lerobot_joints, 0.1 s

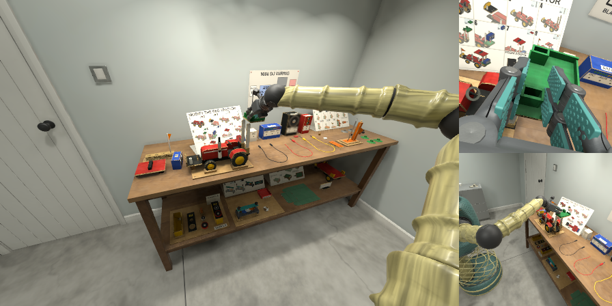R joints 144 59 44 105 71 46 56, 867 -410 312, 84 -2 -55, -2 -100 0, 26. Torso joints 476. Base. Head -19 30. Camera 136 -30 549, 82 -28 -51, -33 -95 0
{"j1.pos": 144.4, "j2.pos": 58.7, "j3.pos": 44.1, "j4.pos": 105.2, "j5.pos": 71.1, "j6.pos": 45.6, "j7.pos": 55.9, "grip.pos": 23, "t1.pos": 476.4, "forward.pos": 0.0, "left.pos": 0.0, "turn_left.pos": 0.0, "pan.pos": -19.0, "tilt.pos": 30.4}

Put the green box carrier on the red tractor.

{"j1.pos": 143.7, "j2.pos": 57.6, "j3.pos": 44.4, "j4.pos": 105.3, "j5.pos": 70.3, "j6.pos": 45.4, "j7.pos": 57.6, "grip.pos": 20, "t1.pos": 476.4, "forward.pos": 0.1, "left.pos": 0.0, "turn_left.pos": 0.0, "pan.pos": -18.9, "tilt.pos": 30.4}
